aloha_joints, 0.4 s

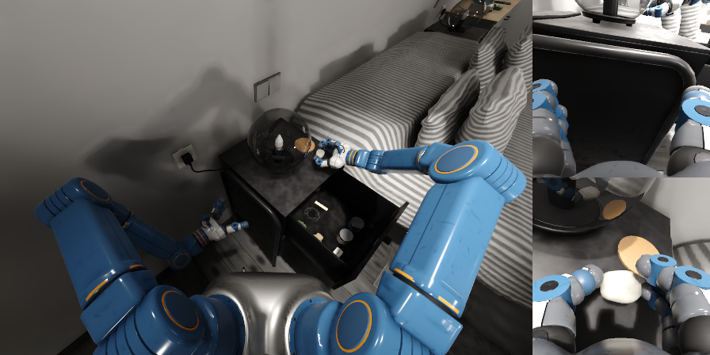R joints 31 54 9 85 68 44 -69, 627 -208 284, 57 72 -40, 82 -48 32, 33, tips 0 -29 115, 15 23 116, -16 31 118. L joints 46 68 0 125 -84 -73 72, 383 142 192, 71 -70 -7, -68 -71 19, 115, tips 0 72 116, 15 -71 117, -15 -71 117. Torso joints 17. Camera 55 2 873, 60 2 -80, 3 -100 0
[0.803, 1.186, 0.000, 2.190, -1.459, -1.277, 1.260, 1.00, 0.000, 0.072, 0.116, 0.015, -0.071, 0.117, -0.015, -0.071, 0.117, 0.534, 0.941, 0.164, 1.485, 1.192, 0.761, -1.201, 0.29, 0.000, -0.029, 0.115, 0.015, 0.023, 0.116, -0.016, 0.031, 0.118, 0.017]

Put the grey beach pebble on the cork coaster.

[0.803, 1.186, 0.000, 2.189, -1.460, -1.277, 1.260, 1.00, 0.000, 0.072, 0.116, 0.015, -0.071, 0.117, -0.015, -0.071, 0.117, 0.349, 1.196, 0.004, 0.841, 0.918, 1.056, -0.693, 0.16, 0.000, -0.023, 0.113, 0.015, 0.023, 0.116, -0.014, 0.020, 0.115, 0.018]
